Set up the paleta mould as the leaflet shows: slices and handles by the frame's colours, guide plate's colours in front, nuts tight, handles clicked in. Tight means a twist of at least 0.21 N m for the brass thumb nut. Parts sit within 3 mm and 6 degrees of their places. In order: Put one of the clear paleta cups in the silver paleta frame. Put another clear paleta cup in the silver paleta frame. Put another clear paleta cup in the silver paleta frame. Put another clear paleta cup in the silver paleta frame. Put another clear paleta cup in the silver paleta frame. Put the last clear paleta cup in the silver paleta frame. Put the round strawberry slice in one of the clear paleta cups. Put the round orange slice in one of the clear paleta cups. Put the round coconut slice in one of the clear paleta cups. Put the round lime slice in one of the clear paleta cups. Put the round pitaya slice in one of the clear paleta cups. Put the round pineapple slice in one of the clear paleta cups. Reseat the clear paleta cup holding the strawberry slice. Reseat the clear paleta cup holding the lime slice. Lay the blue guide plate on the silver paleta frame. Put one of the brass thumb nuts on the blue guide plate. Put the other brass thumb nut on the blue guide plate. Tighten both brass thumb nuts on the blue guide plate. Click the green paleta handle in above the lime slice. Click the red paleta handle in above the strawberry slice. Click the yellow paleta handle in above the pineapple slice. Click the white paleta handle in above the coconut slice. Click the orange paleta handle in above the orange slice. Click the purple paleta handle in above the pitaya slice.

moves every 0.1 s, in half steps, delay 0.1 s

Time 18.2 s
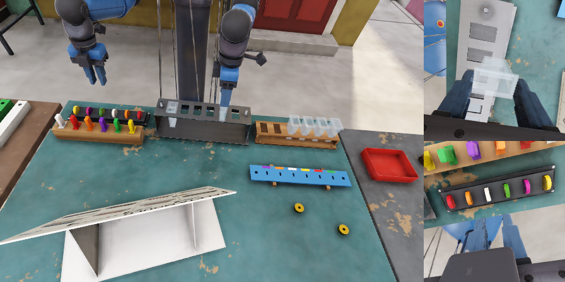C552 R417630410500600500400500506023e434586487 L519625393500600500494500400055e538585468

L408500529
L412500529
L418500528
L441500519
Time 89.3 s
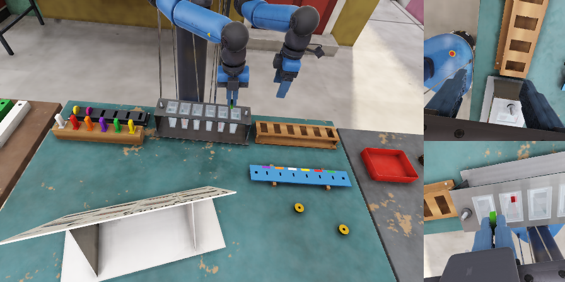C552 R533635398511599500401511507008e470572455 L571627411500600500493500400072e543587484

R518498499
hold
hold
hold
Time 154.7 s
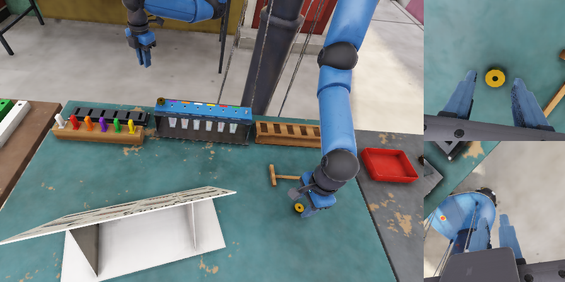C552 R448635448500600500417500556016e512594491 L583668320500600500484500599048e597585395

L500526502
L500514500
hold
hold
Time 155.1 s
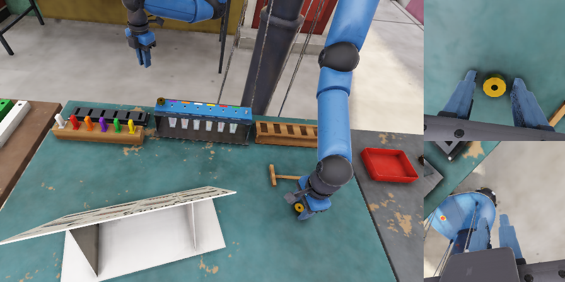C552 R448635447500600500417500556016e512594491 L583671320500600500484500599048e597584394

L500498502500500500470
hold
L500500500
hold
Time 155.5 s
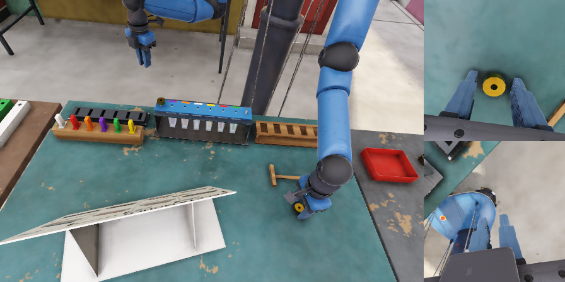C552 R448635448500600500417500556016e512594491 L583671321500600500484500599039e597584394

hold
hold
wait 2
L500488500
L500474500
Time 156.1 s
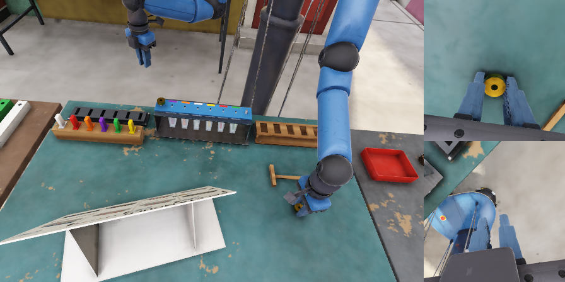C552 R448635448500600500417500556016e512594491 L583671321500600500484500599028e597584394

L498458502
L497444507
L490436520
L483434530
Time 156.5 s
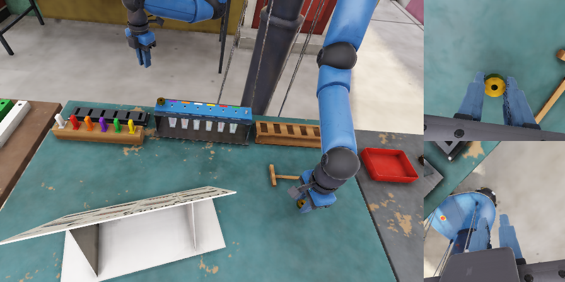C552 R448635447500600500417500556016e512594491 L583662321500600500484500599028e598586398

L480434532502498500500
L480438532
L484454525
L491472516
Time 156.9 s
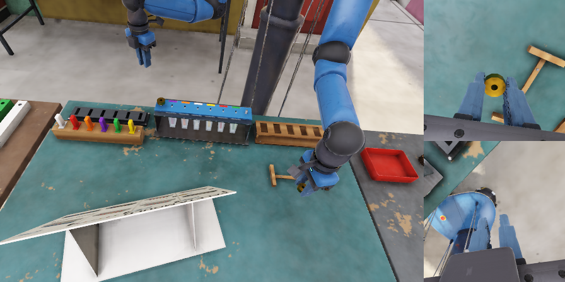C552 R448635448500600500417500556016e512594491 L579648328500600500483500599028e597589405

L495488507
hold
hold
hold
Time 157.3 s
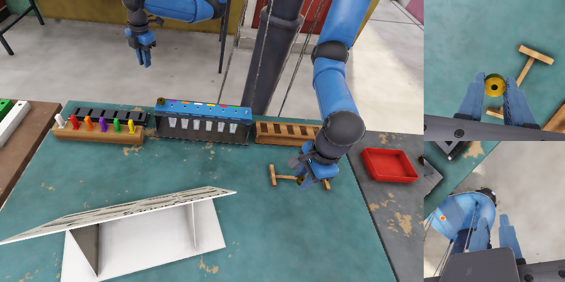C552 R448635447500600500417500556016e512594491 L577644330500600500483500599028e597589407

hold
B499496503
B499489508
B498482515
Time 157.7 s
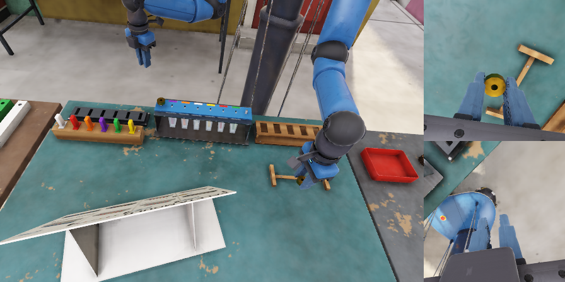C552 R448635447500600500417500555016e512594492 L578644330500600501482499598028e597589407

B497475521
B496468526
B496462531
L498496502 B496458536
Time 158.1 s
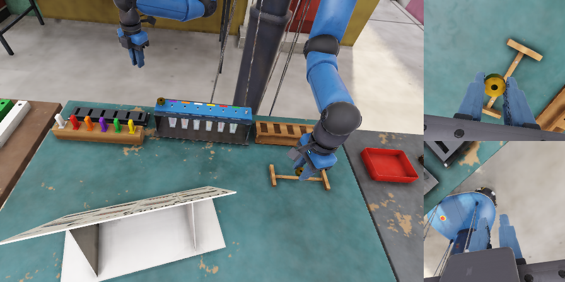C552 R441635446500600500413500549016e503594495 L579644339500600501475500597028e593589416

B495454539
B495450542
B495447544
B495446546
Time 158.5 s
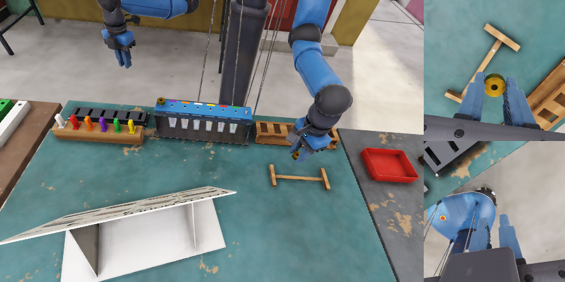C552 R427635443500600500407500536016e480594500 L579644356500600501462500592028e581589436

B495446546
B495446546
B495447544
B495450542
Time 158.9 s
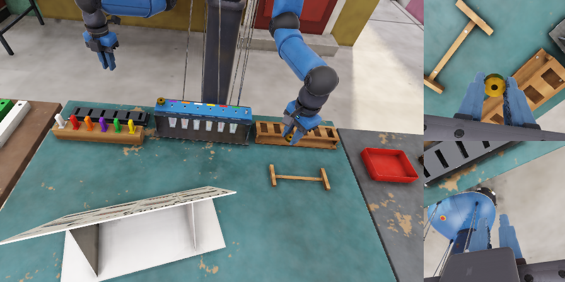C552 R415635438500600500403500524016e464594501 L577644371500600500450500587028e571589448

B495453539
B495458536
B496463532
B497468527
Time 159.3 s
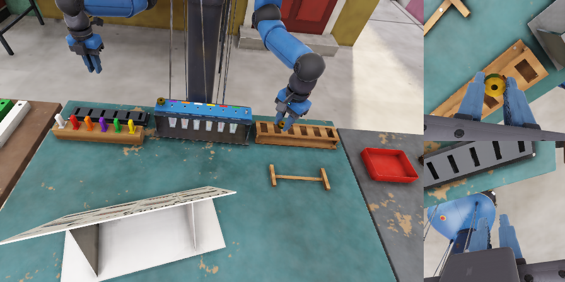C552 R404635432500600500401500512016e441594500 L573644386500600500440500580028e556589464

B497475521
B498482515
B499489509
hold
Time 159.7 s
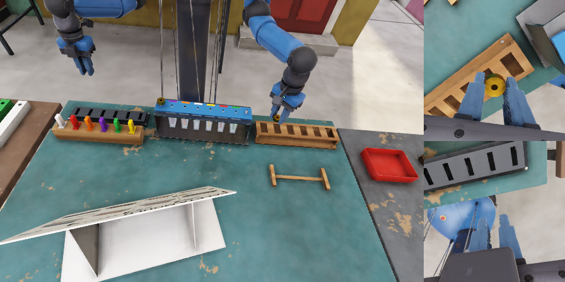C552 R400635429500600500400500507016e434594499 L571644392500600500436500577028e550589468

hold
R506498499500498500526 L502500500
R513498495500490500500 L489496504500498500500
R525500491500476502500 L469490510498496500500
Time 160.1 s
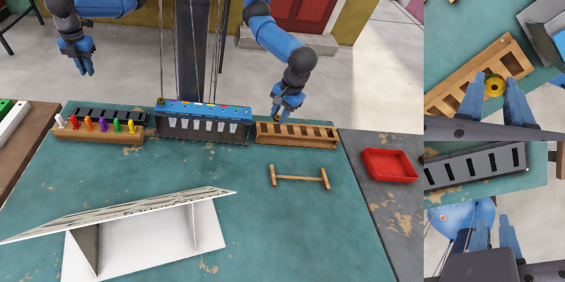C552 R401635428500600500400500505016e434594499 L571644392500600501435500576028e550589468

R544502484498456500500 L444482517498490500500
R565502476498438500500 L424474520500486500500
R578500471500430500500 L417472522502488502500
R582500470502426500500 L420476519500490502500
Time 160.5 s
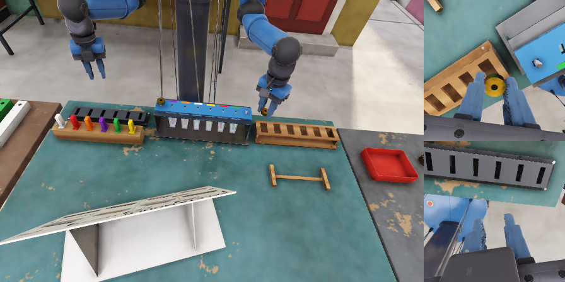C552 R415635423499600500408499461042e434594499 L555639396500600500429500570028e545591474

R584500470500424500500 L439484513
R584500468500424498500 L463490509500498502500
R584500468500424498500 L482494503
R584500470500424498500
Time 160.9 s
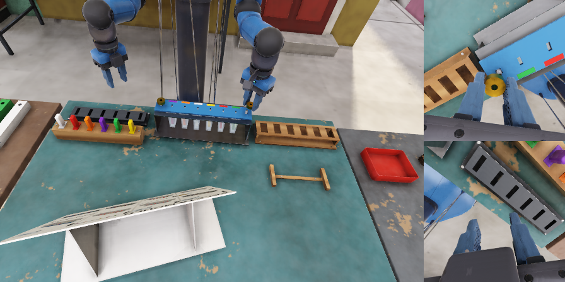C552 R434636417499600500445500416042e434594495 L546636398499600500427500568028e543592477

R584500468500424498500
R582500469500424498500
R582498469500424500500
R582500469500424500500
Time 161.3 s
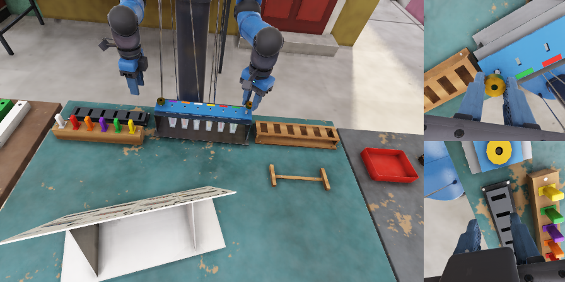C552 R450636411499600500494500400042e436593489 L545636398499600500427500568028e543592476

R580500471500428498500
R574500472500434498500
R555500480500450498500
R532498488500468498500
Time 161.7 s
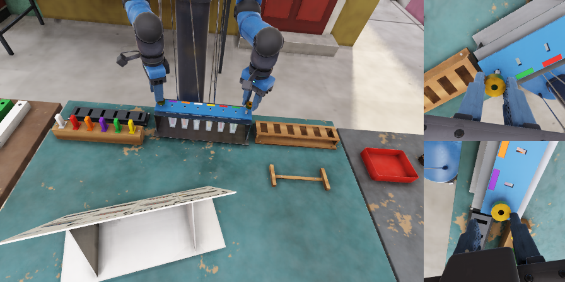C552 R468636404499600500548500412042e442591478 L546636398499600500427500568028e543592476

R515498495500484500500
hold
hold
hold
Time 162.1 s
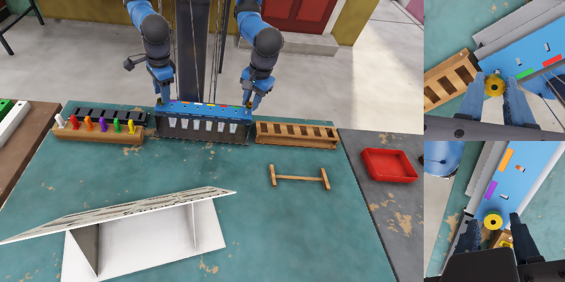C552 R470636403499600500555500416042e443591477 L545636398499600500427500568028e543592476

hold
hold
L496508503500498498500
L493516505
L493518505
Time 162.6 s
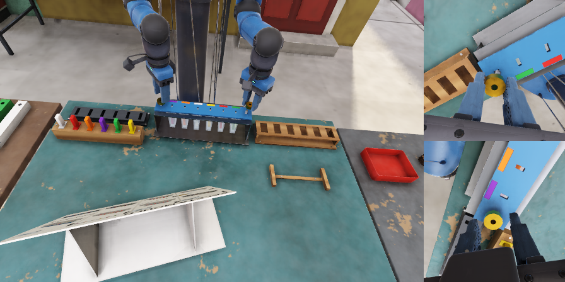C552 R470636403499600500554500416042e443591477 L545637398500600500427500568028e543592477

L496514503
L500512502
L500510500
L500506500
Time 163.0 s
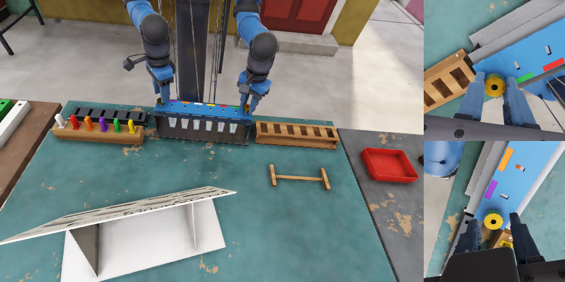C552 R470636403499600500554500416042e443591477 L544641399500600500426500568028e542592478

hold
hold
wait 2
R498506500500500498500 L500504500
R494514501 L500508500502500500500
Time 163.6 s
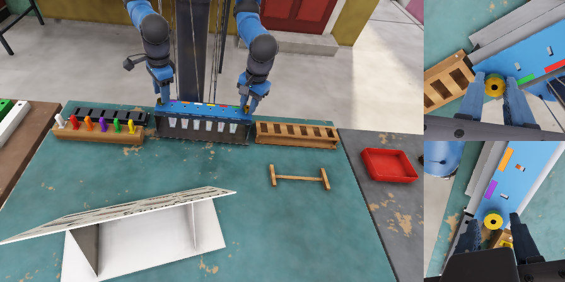C552 R470636403499600500554500416042e443591477 L544642399500600500426500568028e542592478

R494522501
R496526501
R498524500 L500502500
R498518500
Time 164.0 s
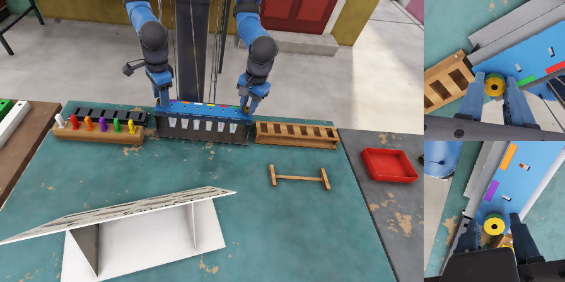C552 R469641403500600500554500416042e442591478 L544642399500600500426500568028e542592478

R500510500
hold
hold
R500498500500500500471
hold
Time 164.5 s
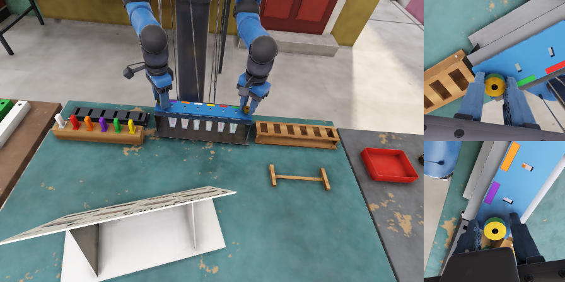C552 R469643404500600500554500416042e442591479 L544642399500600500426500568028e542592478

hold
hold
R500500500
hold
R500500500500506500500 L500502500500506500500
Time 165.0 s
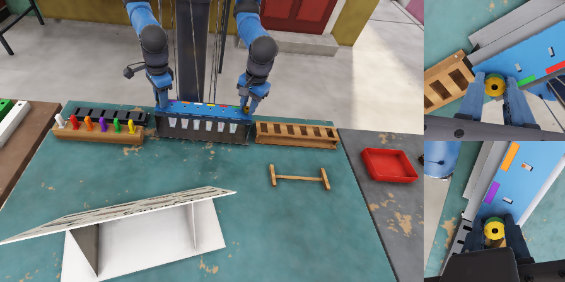C552 R469643403500600500554500416028e442591479 L544642399500600500426500568028e542592478

R500500500500526500500 L500502500500528500500
R500500500500550500500 L500502500500554500500
R500500500500576500500 L500502502500578500500
R500500500502592500500 L500502502500596500490
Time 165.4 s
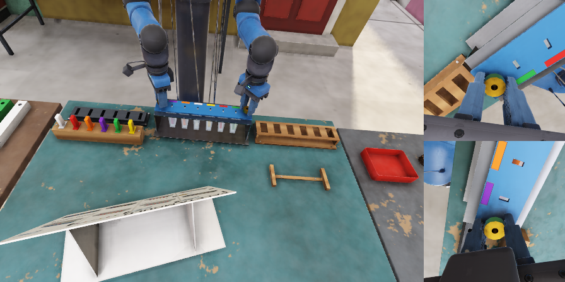C552 R469643403500600500529500404028e442591479 L544642398500600500450500586026e542592478

R500500500502598500500 L500502502500602500490
R500500500500600500500 L500502502500602500490
R500500502500600500500 L500502502502602500500
R500500502502598500500 L500500502502604500500
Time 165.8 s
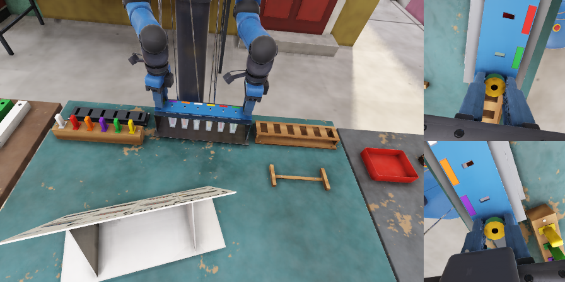C552 R469643403500600500455500411028e442591479 L544642398501600500524500597026e542592478

R500500502502598500500 L500500502502604500500
R500500502500600500500 L500500502502602500500
R500500502502600500500 L500500502502602500500
R501500504502600500500 L500500502502604500500
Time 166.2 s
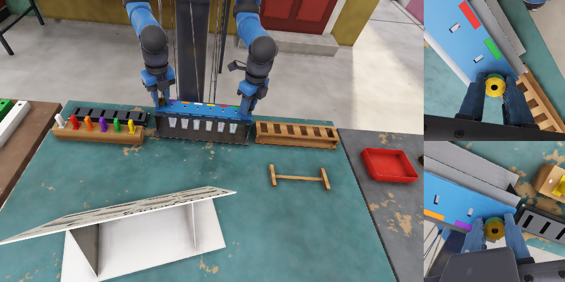C552 R468643403500600500406500467028e442591478 L544643398500600500586500550026e542592478

R501500504500598500500 L500500502502602500500
R503500504500598500500 L500500502502602500500
R503500504502600500500 L500500502502602500500
R503498504502600498500 L500500502500602500500
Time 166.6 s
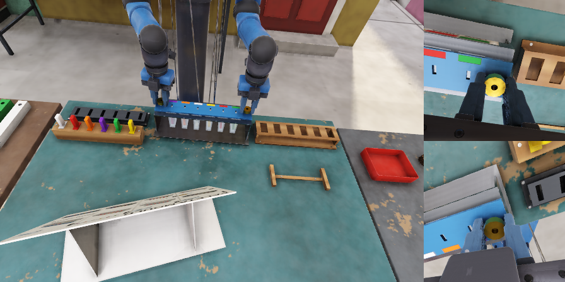C552 R468643403500600500405500532028e442591478 L544643398500600500599500484026e542592478

R503498504500598500500 L500500502500602500500
R503498504500600500500 L500500502502604500500
R504498501500600498500 L500500502502604500500
R504498501502598498500 L500500502500602500500
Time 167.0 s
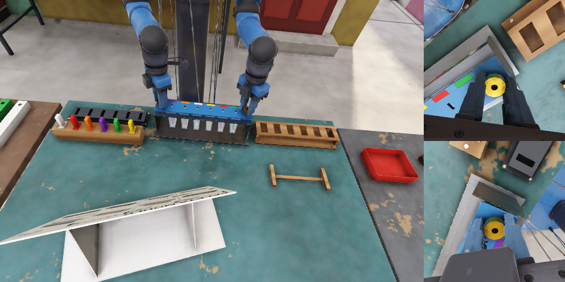C552 R468643403500600500463500593028e442591479 L544643398501600500549500413026e542592478

R504498501502598498500 L500500502500602500500
R504498501500600500500 L500500502502604500500
R504498501500600500500 L500500502502602500500
R504498501500596498500 L500500502502602500500
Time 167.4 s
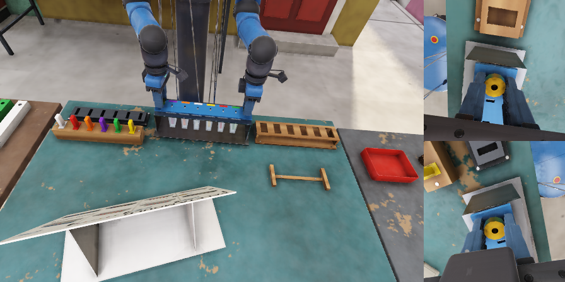C552 R468643403500600500529500596028e442591479 L544643398501600500482500402026e542592478

R504498499500582498500 L500500502502604500500
R504498499500564500500 L500500502502600500500
R504498499500536500500 L500500502502586500500
L500500502502566500500
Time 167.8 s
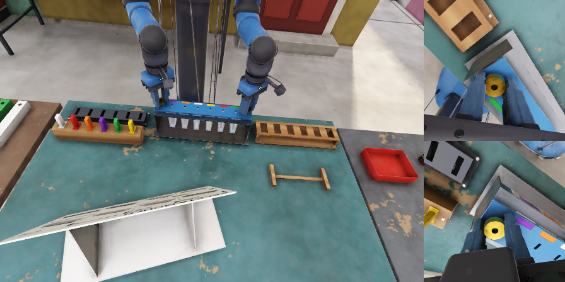C552 R468643404500600500580500560028e442591479 L544643398500600500418500443026e542592478

L500500502502538500500
hold
hold
R504498499500500498510 L500500502500500500512
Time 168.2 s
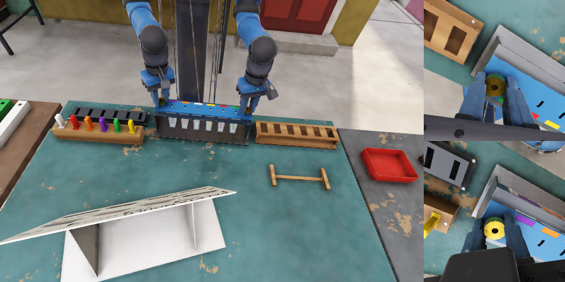C552 R468643404500600500583500556028e442591479 L544643398500600500404500472026e542592478

hold
hold
hold
hold
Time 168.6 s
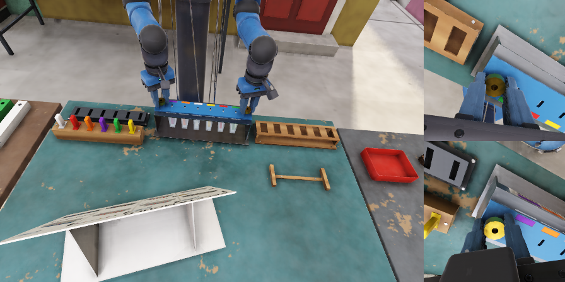C552 R468643404500600500583500556034e442591479 L544643399500600500404500472037e542592478

hold
R500500500500494500500 L500498498500496500500
R498500500500474500500 L500498498500474500500
R498500500500448500500 L500500500500448500500
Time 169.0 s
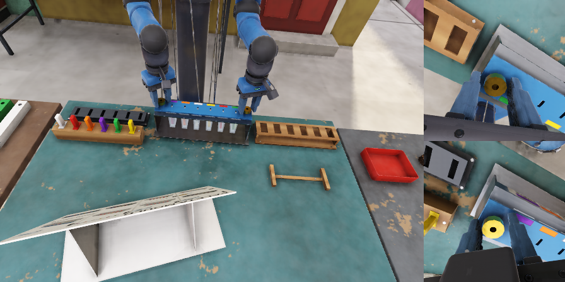C552 R469643404500600500582500558038e442591479 L544643399500600500404500471038e542592478

R500498500500424500500 L500500500500424500500
R500498500500408500500 L500500500500406500500
R500500500500400500500 L500498500500400500500
R500500500500400500500 L500500502500400500500
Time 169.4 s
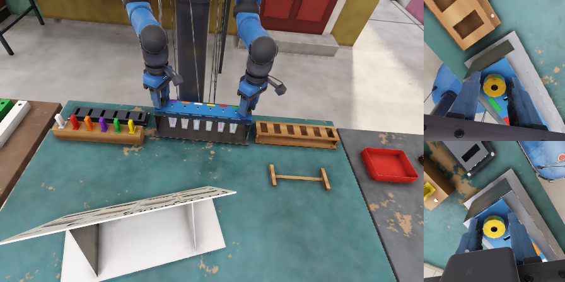C552 R469643403500600500540500592038e442591478 L544643398500600500434500425038e542592478

R500500500500400500500 L500500500500400500500
R500500500500400498500 L500500500500400500500
R500500500500400498500 L500498500500400500500
R500498500498400500500 L500498502500400500500
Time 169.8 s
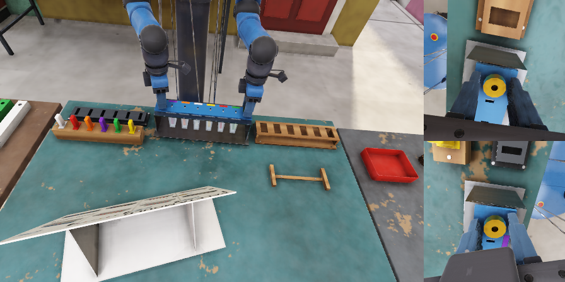C552 R469643403500600500465500594038e442591478 L544643398500600500505500400038e542592478

R500498502498400500500 L500500500500400500500
R500500502500400500500 L500500500500400500500
R500500500500400500500 L500500500500400500500
R500500500500400500500 L500500500500400500500
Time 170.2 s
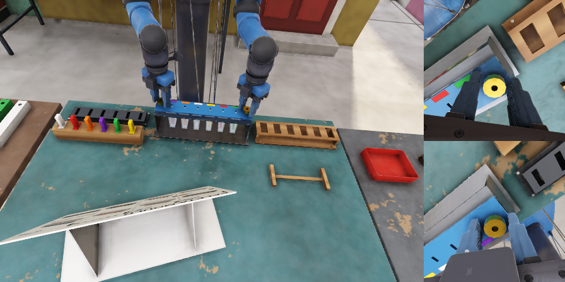C552 R469643404500600500409500542038e442591479 L544643399500600500573500432038e542592478

R500500500500400500500 L500500500500400500500
R500500500500400500500 L500498500500400500500
R500498500500400500500 L500498500500400500500
R500498500498400500500 L500500500500400500500
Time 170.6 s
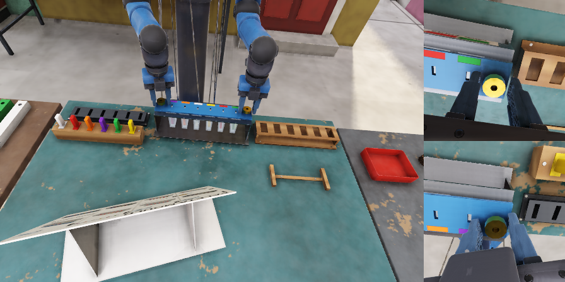C552 R469643403500600500409500458038e442591478 L544643398500600500599500512038e542592478

R500500500498400500500 L500500502500400500500
R500500502500400500500 L500500502500400500500
R500500500500400500500 L500500500500400500500
R500500500500400500500 L500500500500400500500
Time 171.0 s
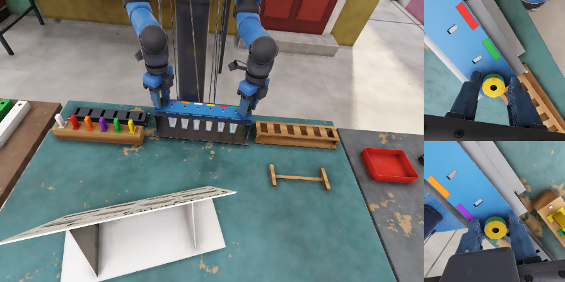C552 R469643403500600500464500407038e442591478 L544643399500600500562500578038e542592478

R500500500500400500500 L500498500500400500500
R500498500500400500500 L500498500500400498500
R500498500500400500500 L500500500500400498500
R500500500498400500500 L498500500500400500500
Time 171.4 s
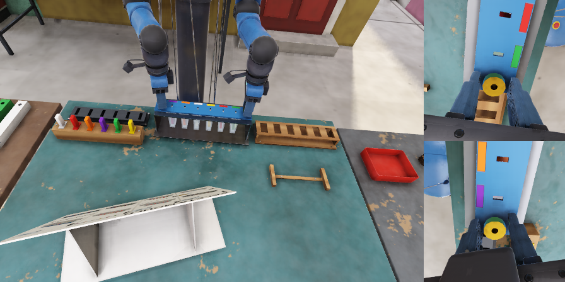C552 R469643403500600500540500408038e442591478 L544643398501600500490500599038e542592478

R498500502498400498500 L500500500498400500500
R498500502500402500500 L500500502498404500500
R500500500500416500500 L500500502500418500500
R502498500500436500500 L500498500500436500500
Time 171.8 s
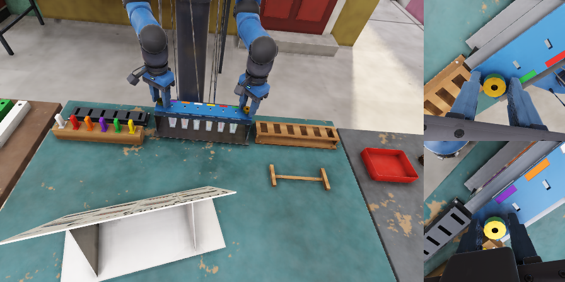C552 R468643404500600500588500453038e442591479 L544643399500600500431500572038e542592478

R500498500500464500500 L500498500500464500500
R500500500 L500500500500488500500
hold
R500500500500502500475 L500500500500500500475
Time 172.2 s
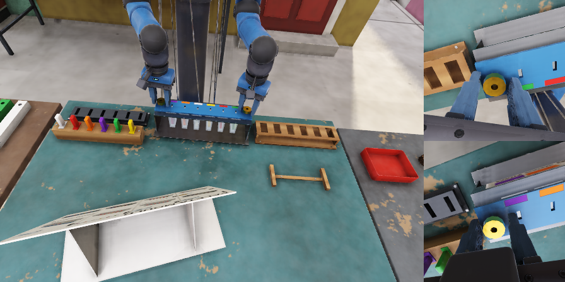C552 R469643403500600500598500482038e442591478 L544643399500600500412500547038e542592478

hold
hold
hold
hold
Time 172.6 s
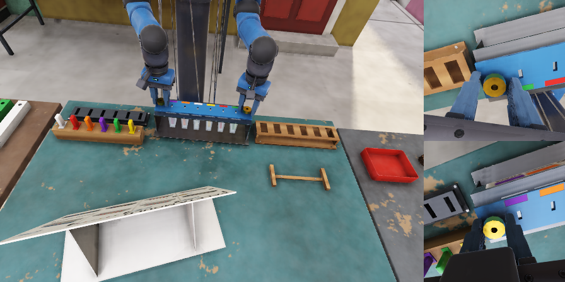C552 R468643403500600500598500481028e442591478 L544643399500600500412500547028e542592478

hold
R502500500500504498500 L500498500500504500500
R502500500500526498500 L500498500500526500500
R502500500500552500500 L500498500500554500500
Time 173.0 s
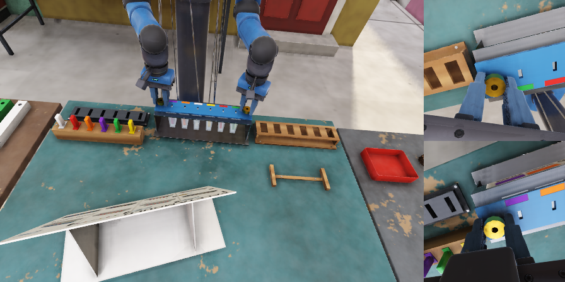C552 R468643403500600500598500480028e442591478 L544643399500600500413500548026e542592478

R502500500500576500500 L500498500500576500500
R502498500500592500500 L500498500500592500500
R502498500500600500500 L500498500500598500500
R502498500500602500500 L500498502500600500500
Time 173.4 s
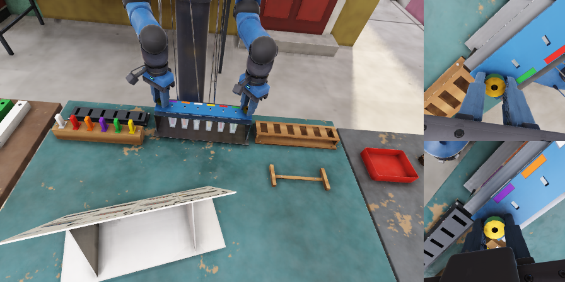C552 R468643403500600500567500426028e442591478 L544643398500600500459500591026e542592478

R502498500500602500500 L500498502500600500500
R502498500500600500500 L500498502502600500500
R502498502500600500500 L500498502502600500500
R502498502500602500500 L500498502500600500500
